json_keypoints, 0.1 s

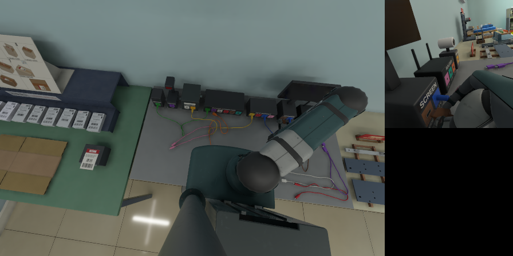R 448 -343 46, 80 -4 -60, -3 -100 2, 6, tips 16 32 124, 15 61 125, 6 45 62. Base. Head 9 69. Camera -5 181 903, 36 5 -93, 15 -99 0
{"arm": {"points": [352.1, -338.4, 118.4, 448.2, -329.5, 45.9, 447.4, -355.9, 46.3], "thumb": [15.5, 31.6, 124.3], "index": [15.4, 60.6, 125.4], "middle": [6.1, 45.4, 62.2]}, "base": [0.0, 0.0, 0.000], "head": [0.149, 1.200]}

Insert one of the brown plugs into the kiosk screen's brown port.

{"arm": {"points": [352.6, -337.3, 117.9, 449.1, -331.5, 46.2, 448.5, -351.5, 46.5], "thumb": [17.7, 50.5, 118.2], "index": [18.5, 41.7, 118.4], "middle": [6.0, 45.5, 62.2]}}
